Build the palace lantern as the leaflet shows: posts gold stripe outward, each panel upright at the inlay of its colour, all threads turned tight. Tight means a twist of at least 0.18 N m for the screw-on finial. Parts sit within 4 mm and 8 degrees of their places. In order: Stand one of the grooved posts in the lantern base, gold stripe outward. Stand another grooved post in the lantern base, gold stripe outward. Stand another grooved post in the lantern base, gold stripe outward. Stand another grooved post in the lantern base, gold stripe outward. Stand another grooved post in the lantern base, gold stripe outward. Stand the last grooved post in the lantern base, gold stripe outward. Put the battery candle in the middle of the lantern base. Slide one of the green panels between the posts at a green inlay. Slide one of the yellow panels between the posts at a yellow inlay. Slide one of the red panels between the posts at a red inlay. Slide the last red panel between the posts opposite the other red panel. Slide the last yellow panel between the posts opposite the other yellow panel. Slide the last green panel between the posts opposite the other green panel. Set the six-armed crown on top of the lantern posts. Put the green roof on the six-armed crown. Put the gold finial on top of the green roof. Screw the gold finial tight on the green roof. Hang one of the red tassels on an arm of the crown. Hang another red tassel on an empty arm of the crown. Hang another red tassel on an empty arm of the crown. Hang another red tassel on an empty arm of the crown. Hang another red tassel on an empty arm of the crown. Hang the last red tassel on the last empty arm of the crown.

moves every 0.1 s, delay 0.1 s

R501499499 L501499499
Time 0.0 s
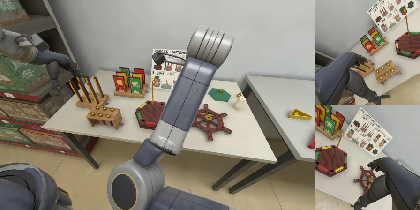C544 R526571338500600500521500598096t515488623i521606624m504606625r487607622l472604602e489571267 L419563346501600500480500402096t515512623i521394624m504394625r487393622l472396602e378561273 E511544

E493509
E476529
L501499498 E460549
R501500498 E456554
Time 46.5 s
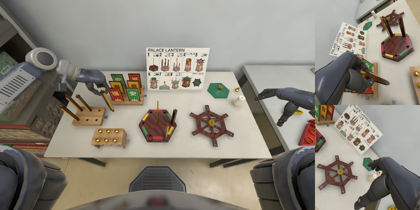C557 R607602308499600501476499597096t515488623i521606624m504606625r487607622l472604602e602609237 L439613342500600500412500452006t515468624i516439625m506455562r490457555l478459551e375567267 E500557

L538495503500481500500e504484518
L539495503500481500500e504481520
L539495502501481499500e509482525
L538495502501481499500e514484530
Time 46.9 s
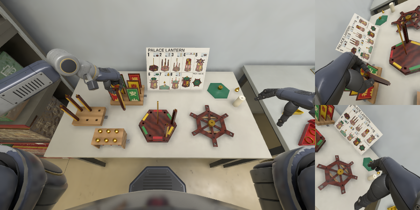C557 R607602308499600501476499597096t515488623i521606624m504606625r487607622l472604602e602609237 L456612344499600500429499430006t516468624i516439625m506455562r490457555l478459551e378560276 E500557

L538494502500481499500e517485534
L538495503500481499500e522488538
L538494503500481500500
L539493503501481500500
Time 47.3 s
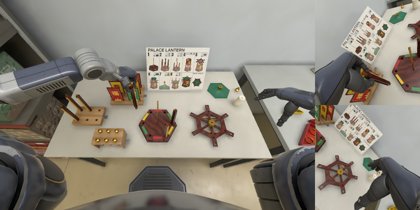C557 R607602308499600501476499597096t515488623i521606624m504606625r487607622l472604602e602609237 L473609345500600500452499413006t516468624i516439625m506455562r490457555l478459551e388554292 E500557

L539495503501481499500
L537495503500481499500e542495537
L536495502500481500500e545492534
L532497502500481500500
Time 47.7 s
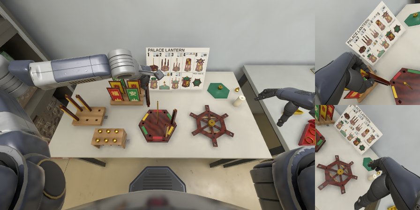C557 R607601308499600501476499597096t515488623i521606624m504606625r487607622l472604602e602609237 L490607347500600500478500402006t516468624i516439625m506455562r490457555l478459551e406551308 E500557

L528500501500481500500
L522503501500481500500
L519505501501481500500
L520511501501482500500e539504512
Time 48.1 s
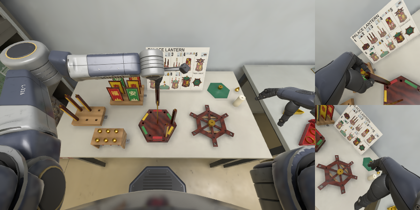C557 R607601308499600501476499597096t515488623i521606624m504606625r487607622l472604602e602609237 L501608348500600500508500400006t516468624i516439625m506455562r490457555l478459551e424552316 E500557

L522518501500482500500e543503510
L520524501500482500500e540507507
L515529500500482500500e536515504
Re500499501 L508531499500483499500e527520501
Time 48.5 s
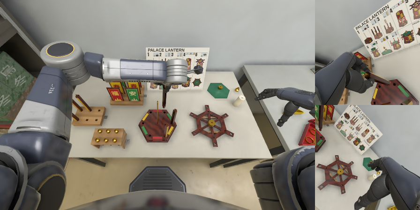C557 R607601308499600501476499597096t515488623i521606624m504606625r487607622l472604602e602608237 L510618348500600500535500406006t516468624i516439625m506455562r490457555l478459551e442555319 E500557

L503528499501485499500
L500522499501491500500
L499517499
L499508499
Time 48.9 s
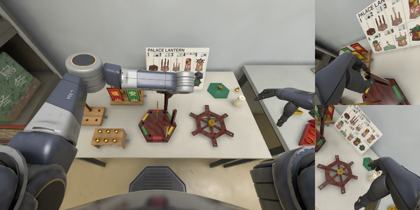C557 R607602308499600501476499597096t515488623i521606624m504606625r487607622l472604602e601609237 L511629348500600500548500412006t516468624i516439625m506455562r490457555l478459551e448563319 E500557

hold
hold
hold
hold
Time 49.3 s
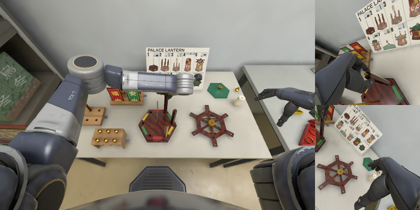C557 R607602308499600501476499597096t515488623i521606624m504606625r487607622l472604602e601609237 L511630348500600500548500412006t516468624i516439625m506455562r490457555l478459551e448564319 E500557

hold
L498498500
hold
L498499499
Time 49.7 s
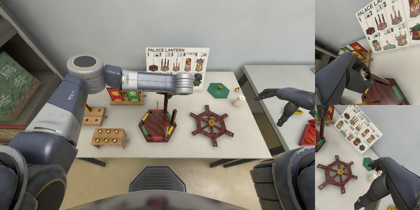C557 R607602308499600501476499597096t515488623i521606624m504606625r487607622l472604602e601609237 L511630348500600500548500412006t516468624i516439625m506455562r490457555l478459551e447564319 E500557

hold
Lt501484495
hold
L497501499500501500500
L496502499
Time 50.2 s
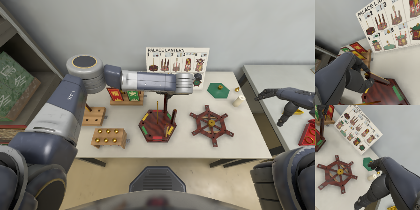C557 R607602308499600501476499597096t515488623i521606624m504606625r487607622l472604602e601609237 L511630348500600500548500412006t516468624i516439625m506455562r490457555l478459551e447564319 E500557

L497501499500501500500
L498500499
L499501499
L499502499
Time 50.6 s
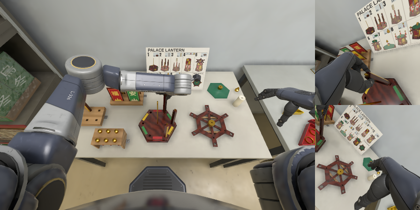C557 R607602308499600501476499597096t515488623i521606624m504606625r487607622l472604602e601609237 L510631348500600500547500412006t516468624i516439625m506455562r490457555l478459551e446564319 E500557

L499503499
L499504499
hold
hold
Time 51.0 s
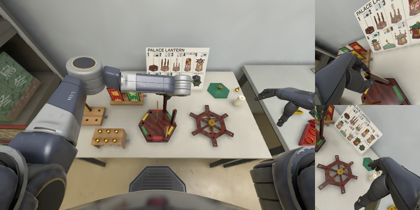C557 R607602308499600501476499597096t515488623i521606624m504606625r487607622l472604602e601609237 L510632349500600500547500412006t516468624i516439625m506455562r490457555l478459551e446565319 E500557

hold
L499506498
L500512498e504505499
L500511498e505502500
